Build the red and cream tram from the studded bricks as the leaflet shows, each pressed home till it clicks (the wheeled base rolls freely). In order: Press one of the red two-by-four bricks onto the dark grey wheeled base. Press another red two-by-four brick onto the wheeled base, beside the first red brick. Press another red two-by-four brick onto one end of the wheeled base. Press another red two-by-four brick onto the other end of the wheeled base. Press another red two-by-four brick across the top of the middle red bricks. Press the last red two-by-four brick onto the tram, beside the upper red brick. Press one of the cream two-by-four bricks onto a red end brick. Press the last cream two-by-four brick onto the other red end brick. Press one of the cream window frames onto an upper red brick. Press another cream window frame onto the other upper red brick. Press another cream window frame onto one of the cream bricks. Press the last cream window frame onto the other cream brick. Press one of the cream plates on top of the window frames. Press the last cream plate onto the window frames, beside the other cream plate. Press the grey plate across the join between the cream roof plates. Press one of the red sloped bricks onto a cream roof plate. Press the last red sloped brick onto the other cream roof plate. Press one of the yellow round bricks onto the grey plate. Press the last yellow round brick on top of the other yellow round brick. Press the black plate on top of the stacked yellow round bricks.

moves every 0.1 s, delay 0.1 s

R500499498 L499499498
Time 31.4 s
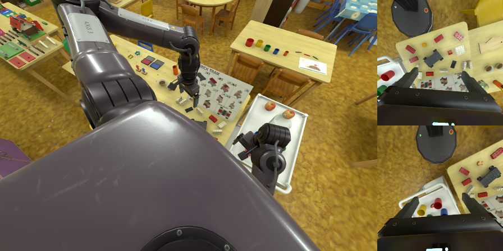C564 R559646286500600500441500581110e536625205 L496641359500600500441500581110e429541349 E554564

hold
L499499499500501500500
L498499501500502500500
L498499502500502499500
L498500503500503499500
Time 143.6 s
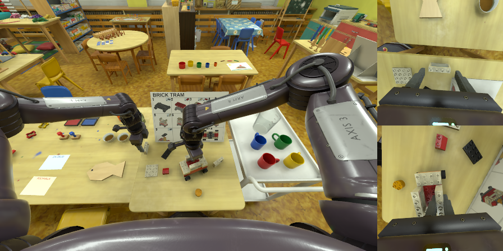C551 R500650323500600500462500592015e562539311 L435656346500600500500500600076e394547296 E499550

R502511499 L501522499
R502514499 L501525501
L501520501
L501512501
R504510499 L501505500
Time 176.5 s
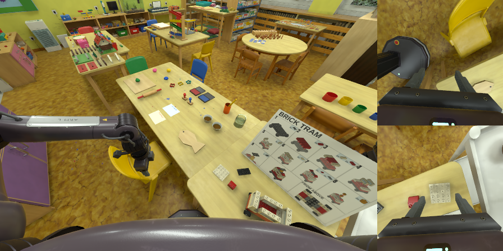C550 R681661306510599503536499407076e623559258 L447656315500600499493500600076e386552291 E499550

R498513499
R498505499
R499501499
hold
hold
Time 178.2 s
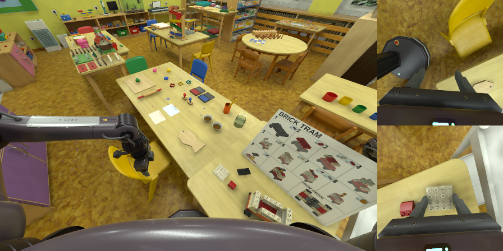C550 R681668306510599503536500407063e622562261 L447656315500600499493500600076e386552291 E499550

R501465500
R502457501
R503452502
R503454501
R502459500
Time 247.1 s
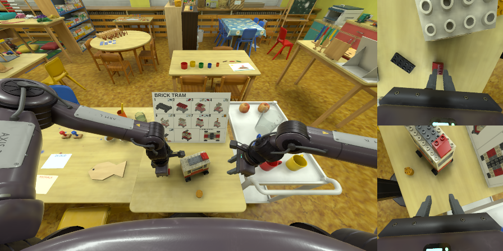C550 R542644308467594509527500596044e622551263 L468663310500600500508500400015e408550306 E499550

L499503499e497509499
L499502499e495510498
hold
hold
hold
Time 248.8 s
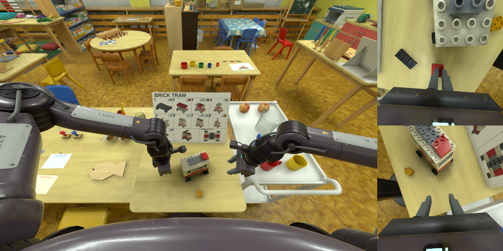C550 R542644308467594509527500596044e622551263 L470655311500600500527500404009e406550305 E499550

L516459500500468500500e510482502
L516459501500467500500e514471501
L516464500500467500500e516467500
L516471500500467500500e516474500
L516479500500467500500e517481501
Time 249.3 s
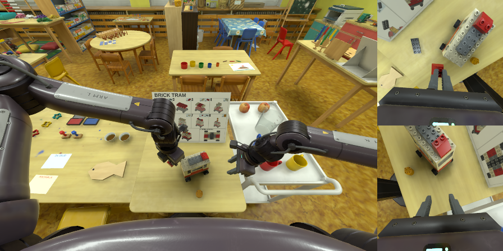C550 R542643308467594509527500596044e622551263 L480633311500600500578500438009e411537305 E499550

L515486500500467500500e517487502
L515492500500467500500e515496504
L515497500500467500500e514504506
L515500500500468500500e516502505
L514502500500471500500e517496503
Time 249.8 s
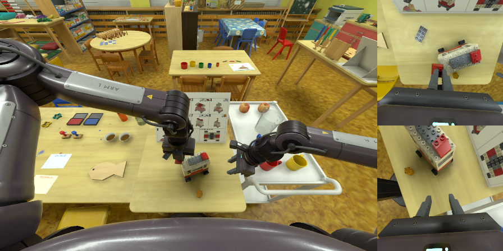C550 R542644308467594509527500596044e622551263 L489628311500600500600500496009e419532306 E499550

L512505500501475500500e514501504
L508509500501480500500e510508505
L505511499500487499500e507509504
L501511499500494499500
L499507499
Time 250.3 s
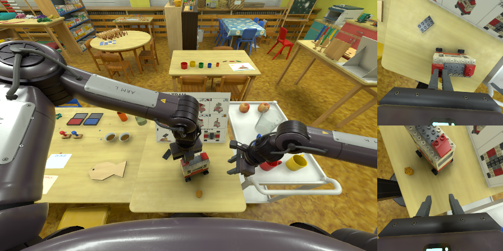C550 R542644308467594509527500596044e622551263 L494633312500600500594500533009e426533308 E499550

L500502499500500500500
hold
hold
hold
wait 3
L499501499501500500500
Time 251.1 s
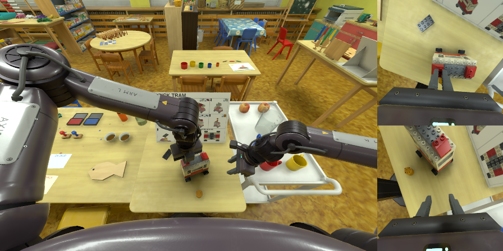C550 R542644308467594509527500596044e622551263 L494634312500600500594500534009e427534309 E499550

L499502499501500501500
hold
L500500499
hold
L499500499
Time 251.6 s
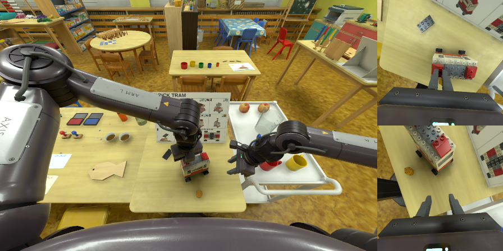C550 R542644308467594509527500596044e622551263 L494635312499600501594501534009e428535309 E499550

L499501499
L499503499
L499505499
L498508499
L498510499
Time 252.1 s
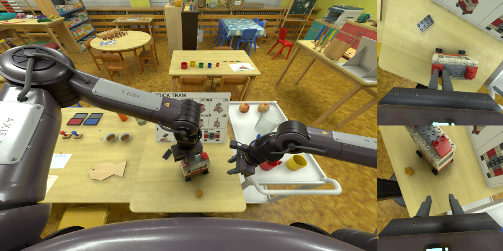C550 R542644308467594509527500596044e622551263 L494636312499600501594501534009e428535309 E499550

L498511499
L497511498
L496510498
L496506498
L496502498
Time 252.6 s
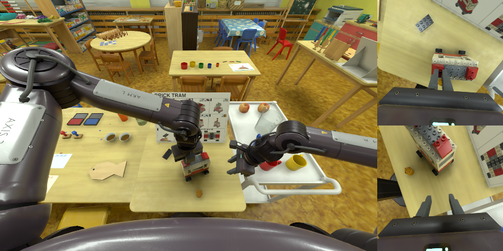C550 R542644308467594509527500596044e622551264 L495636313500600501594500534009e428536310 E499550

L497501498
hold
hold
L499501499
hold
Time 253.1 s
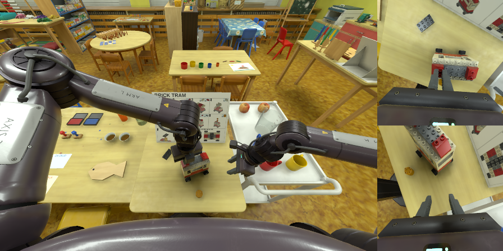C550 R542644308467594509527500596044e622551263 L494636312499600501594500534009e427536309 E499550

L499501499500500500510
hold
hold
hold
hold
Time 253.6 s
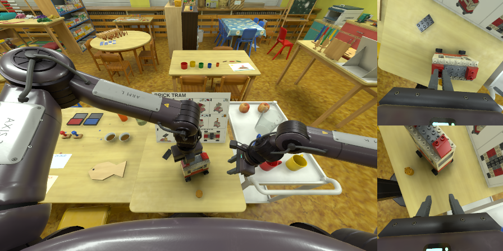C550 R542644308467594509527500596044e622551263 L494636312499600501594500534019e428536309 E499550

hold
R498500498 L498498499
R494502495 L497491499500499500500
R488504491 L491484500500496500500
R480507487 L478479501500491500500
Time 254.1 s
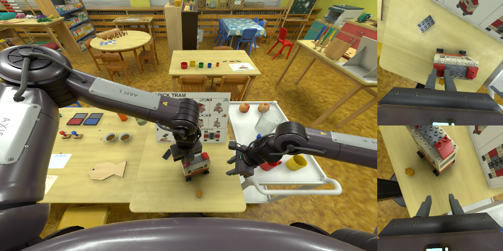C551 R540644307467594509527500596044e622551263 L493633312499600501594500535019e427535309 E499550

R473510482 L464480502500486500500e467484486
R467512478 L453486504500481500500e461481480
R464513476 L448492505500479500500e456490478
R464514476 L447495505500478500500e455501477
R466514477 L447498505500477500500e455505474
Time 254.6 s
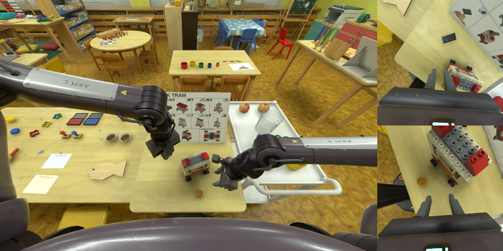C550 R524651296467594509527500596044e615553278 L471626315499600501577500563019e407528300 E499550

R470512479 L447499504500478500500e458506471
R475510483 L448500504500478500500
R480509486 L448502505500478500500
R487508490 L450506505500479500500
R493507494 L453509504500480500500
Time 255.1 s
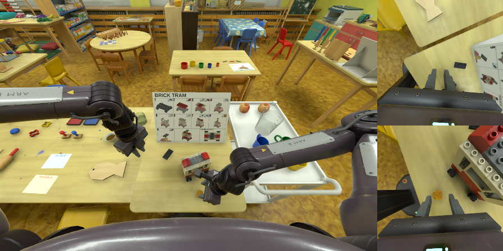C550 R510658287467594509527500596044e602561294 L442626318500600500544499590019e384533283 E499550

R497505497 L460510504500483501500
L468511503500486501500e490507486
L478510502500490500500e494506491
R502500500 L488508501500495500500e496508496
L495506500500497501500
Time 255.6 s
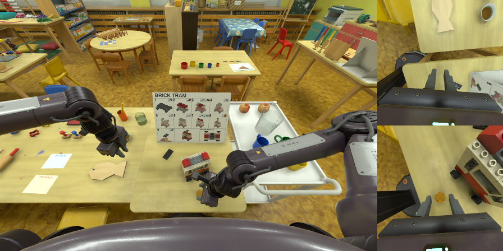C550 R509660286467594509527500596044e599563296 L424633320501600500518500598019e374539271 E499550

L499502499
hold
hold
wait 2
R501500499 L502499499
hold
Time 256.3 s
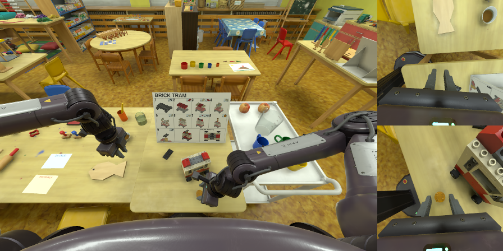C550 R509660286467594509527500596044e599563296 L423634320500600500516500599019e374541271 E499550

hold
R501500499
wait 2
R501504499
R500509498
R500514498
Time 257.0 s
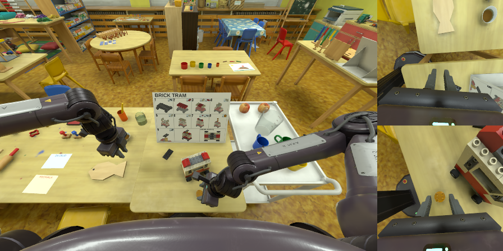C550 R509661286467594509527500596044e600564295 L423634320500600500516500599019e374541271 E499550

R500516498
R501513499
R501508499501499501500
hold
R501501499500500500500
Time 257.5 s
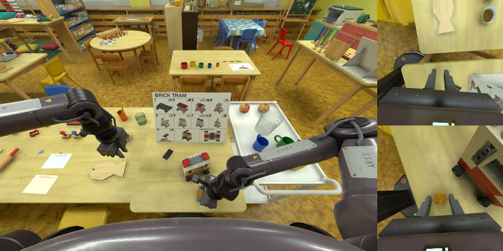C550 R509668286467594509526500597044e599568295 L423634320500600500516500599019e374541271 E499550

hold
R500499499
R500499499500500500460 L501499499500500500525
R500499499500500500460
R501500499500500500460
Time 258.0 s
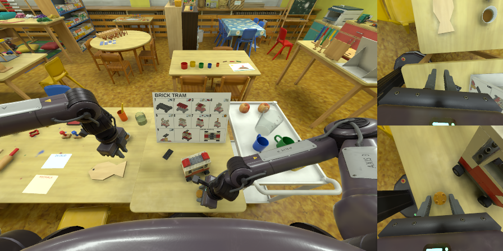C550 R509668286467594509526500597044e599568295 L423634320500600500516500599019e374541271 E499550

hold
R501500499500500500468
hold
hold
hold
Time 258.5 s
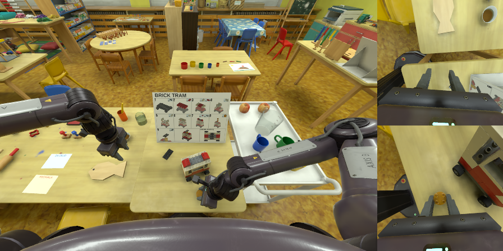C550 R509668286467594509526500597030e599568295 L423634320500600500516500599044e374541271 E499550

R500499500 L500499499
R500495500 L494500498
R500488501500498500500 L486502497501499500500
R500478504500495500500 L475505495501497500500
R498470509500492500500 L464507492500496500500
R497463513500488500500e500469504 L456508492500495501500
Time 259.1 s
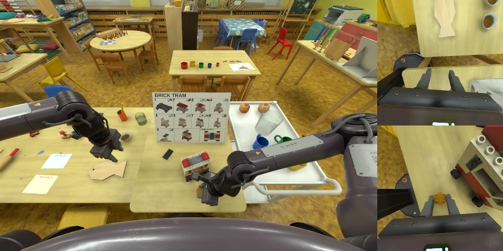C550 R509661287466594507521500598030e600565295 L414635319500600500513500599044e371543266 E499550

R497458516500485500500 L451509492500495501500
R497456517500484500500 L450510491500495501500
R497456518500484500500 L450510490500494501500
R497460522500484500500 L450509490500494501500
R496466528500483500500 L450509491500495501500
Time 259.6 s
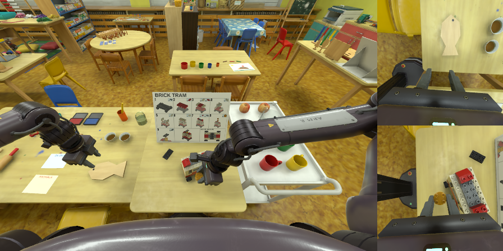C550 R507637297465594498492500600030e601547295 L387641315499600500503500600044e366551249 E499550

R495479532500484500500 L450510492500495502500
R494493533500487500500e483490511 L450510492500494502500
R496505527500491500500 L450509491500494501500
R498512518500494500500 L450509491500495501500
R500512508 L451509491501495502500
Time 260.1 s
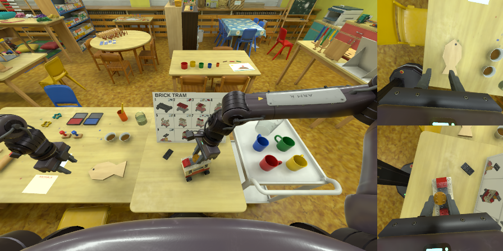C551 R505632314468594489468500595030e595540298 L358647310498600499492501600044e365556241 E499550

R501509501501499501500 L451509491501494502500
R501505498 L450509490500494501500
R501502499500500500500 L451509491500495501500
L453508492500495502500
L456508493500495501500
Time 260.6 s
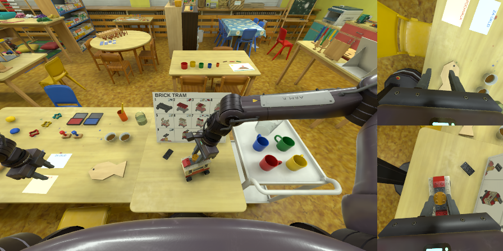C550 R504635315467594489466500594030e593542300 L330653306496600499482500598044e365555245 E499550

L464507494500496501500e505505526
Re498499501 L472506495501497502500e504508521
L482505496501498501500
L492506496
L497503499
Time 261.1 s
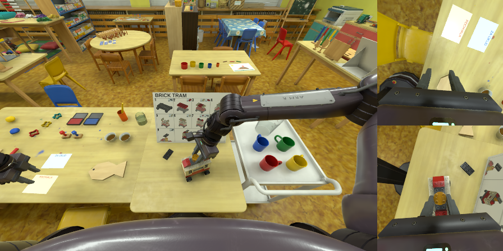C550 R504635315467594488466500594030e593542300 L314658303496600499476500597044e367557256 E499550

R501499499 L500500499
hold
hold
hold
hold
hold
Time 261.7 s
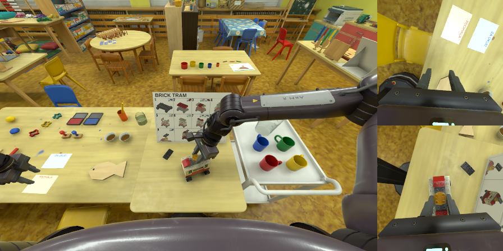C550 R504635315467594488466500594030e593542300 L313658303495600499476500597044e368558258 E499550

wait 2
R502500500
R504501500500499500500
R504501500
R502501500
R501501499
R501501499
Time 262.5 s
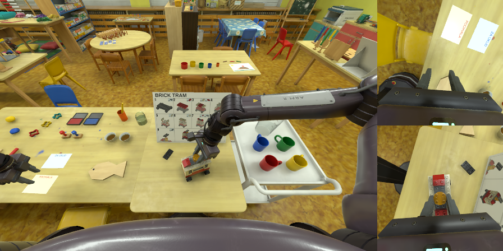C550 R505636315467594488465500594030e593542300 L313658303495600499476500597044e368558258 E499550

R501502499
R501503499
R501505499
R502508499
R502510499
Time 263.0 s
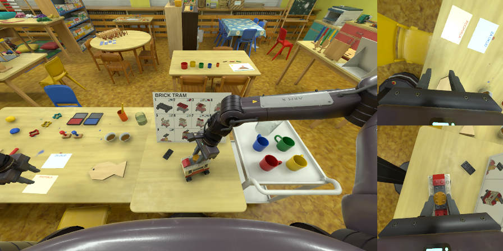C550 R505637316467594488465500594030e593543300 L313658304495600499476500597044e368558258 E499550

R502511499
hold
R503510500
R503506500
R503502500
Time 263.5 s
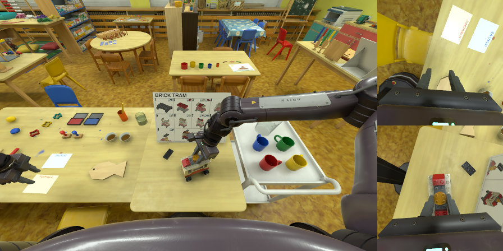C550 R505638316466593488465500594030e593544301 L313658304495600499476500597044e368558259 E499550

R502501499
hold
hold
hold
hold
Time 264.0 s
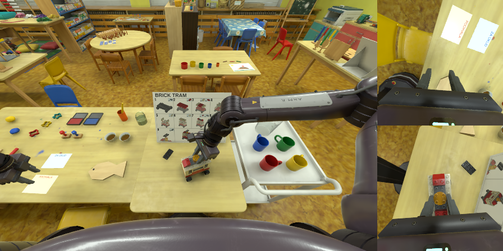C550 R505637315467594488465500594030e594543300 L313658304495600499476500597044e368558258 E499550

hold
R501501499501500499511
hold
hold
R502501499500500500500
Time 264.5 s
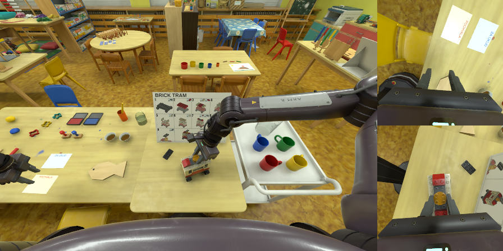C550 R505638315468594488465500594031e593543300 L313658304495600499476500597044e368558258 E499550

hold
hold
R501497499
R500494499
R500489500
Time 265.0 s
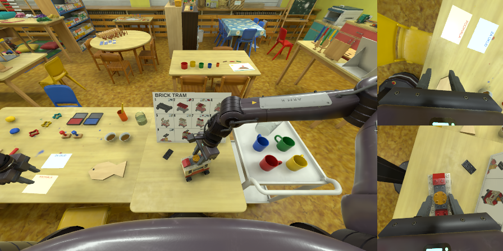C550 R505637315468594488465500594041e593543300 L313658303495600499476500597044e368558258 E499550

R501482499
R502479499
R501481499
R501485498
R501490499 L502499499
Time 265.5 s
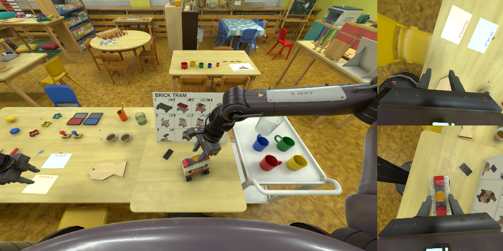C550 R505629315468594488465500594041e595539298 L313658303495600499476500597044e368558258 E499550

R501494499
hold
R501499499
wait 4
L502498499
hold
hold
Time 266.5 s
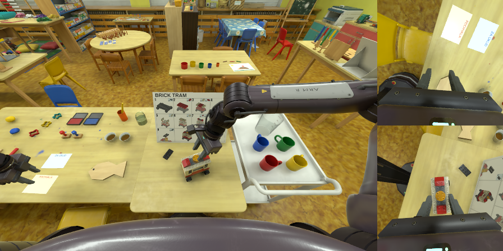C550 R505626315468594488465500594041e595538298 L313658303495600499476500597044e368558257 E499550

hold
B500500498
B500500492
B500500483
L502498499 B501500473
B501501463
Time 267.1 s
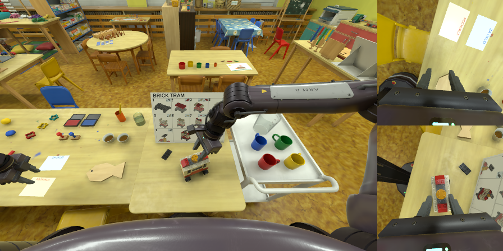C550 R506626315468594488465500594041e595538298 L314658304495600499476500597044e368558257 E499550

B501501455
B501501448
B501500441
B501500435
B502501430
